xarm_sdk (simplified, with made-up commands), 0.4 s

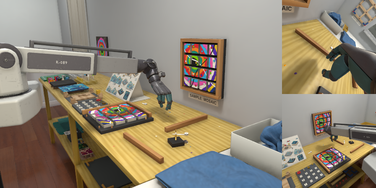R 727 169 889, 0 -3 -100, 34 -94 3, 39, tips 15 20 122, 23 74 123, 6 74 123, -9 31 78, -18 32 70. Base. Camera 341 -975 1289, 21 94 -26, 97 -23 -4
arm.set_servo_cartesian([726.8, 169.4, 888.5, 178.6, 0.4, 19.9])
arm.set_gripper_position(353)
arm.move_thumb(15.2, 20.4, 122.1)
arm.move_index(23.3, 73.9, 122.8)
arm.move_middle(6.3, 74.4, 122.9)
arm.move_ring(-8.5, 31.1, 78.4)
arm.move_little(-18.2, 32.5, 70.4)
base.move(0.0, 0.0, 0.0)

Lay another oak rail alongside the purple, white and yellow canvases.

arm.set_servo_cartesian([799.4, 109.5, 881.7, 179.7, -0.1, 20.6])
arm.set_gripper_position(357)
arm.move_thumb(15.3, 20.2, 122.1)
arm.move_index(23.3, 74.1, 122.8)
arm.move_middle(6.3, 74.6, 123.0)
arm.move_ring(-8.6, 31.2, 78.6)
arm.move_little(-17.9, 32.8, 71.1)
base.move(-0.1, 0.0, 0.0)
